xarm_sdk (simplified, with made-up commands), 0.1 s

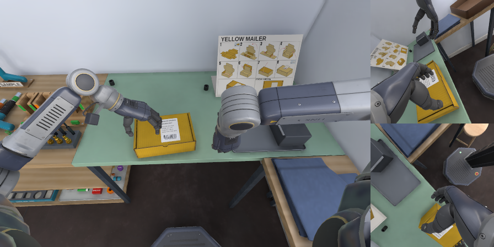R 429 -137 966, 82 6 -57, -55 -20 -81, 76, tips 15 1 124, 21 92 126, 4 92 125, -12 93 122, -28 94 108. L 455 126 925, -6 -3 -100, -11 99 -2, 75, tips 15 -2 124, 22 -92 126, 4 -92 125, -13 -93 121, -28 -91 109. Base. Camera 109 -2 1400, 62 -3 -78, -4 -100 0
right.set_servo_cartesian([429.3, -137.4, 966.0, -124.8, -7.7, -80.6])
right.set_gripper_position(671)
right.move_thumb(14.9, 1.5, 124.4)
right.move_index(21.2, 92.1, 125.5)
right.move_middle(3.9, 92.4, 125.4)
right.move_ring(-12.2, 92.6, 121.9)
right.move_little(-28.0, 93.8, 107.5)
left.set_servo_cartesian([455.1, 125.6, 924.8, -178.9, -3.8, -173.6])
left.set_gripper_position(665)
left.move_thumb(14.5, -1.7, 124.2)
left.move_index(21.6, -91.7, 125.7)
left.move_middle(3.9, -91.8, 125.2)
left.move_ring(-12.6, -92.7, 121.5)
left.move_little(-27.6, -91.2, 108.5)
base.move(0.0, 0.0, 0.0)

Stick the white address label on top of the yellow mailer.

right.set_servo_cartesian([431.5, -154.6, 973.2, -124.8, -7.8, -80.7])
right.set_gripper_position(669)
right.move_thumb(15.0, 2.3, 124.4)
right.move_index(21.1, 92.3, 125.5)
right.move_middle(4.0, 92.6, 125.4)
right.move_ring(-12.2, 92.8, 121.9)
right.move_little(-27.9, 93.4, 108.0)
left.set_servo_cartesian([437.1, 173.3, 944.2, -179.0, -4.0, -173.7])
left.set_gripper_position(669)
left.move_thumb(14.6, -1.0, 124.5)
left.move_index(21.5, -91.8, 125.7)
left.move_middle(4.0, -91.9, 125.1)
left.move_ring(-12.9, -92.1, 121.9)
left.move_little(-28.2, -93.9, 107.3)
base.move(-0.1, 0.1, 0.0)
